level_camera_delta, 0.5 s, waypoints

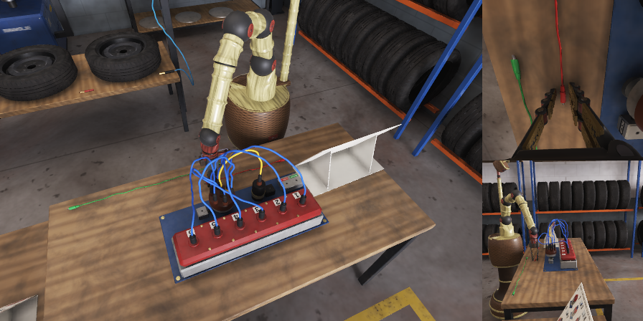R -129 1043 794, -5 100 -3, 38 -1 -93, 28. Base. Camera 1059, 1 75 66, 100 -1 0

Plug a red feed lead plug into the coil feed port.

R500500500500500500472 B500500500
